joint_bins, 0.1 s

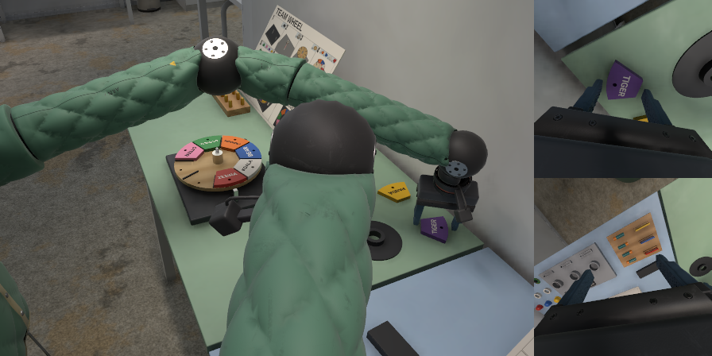R joints 120 58 -91 120 -65 103 -110, 598 -268 287, 0 0 -100, 11 99 0, 110. L joints 104 12 -118 58 104 -80 104, 1020 64 24, 9 18 -98, -88 47 0, 69. Torso joints 489. Base. Camera 474 -559 706, 20 77 -60, 97 -26 -1

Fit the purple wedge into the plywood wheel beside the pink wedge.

128 128 128 128 128 128 128 255 128 128 128 128 128 128 128 161 128 128 128 128
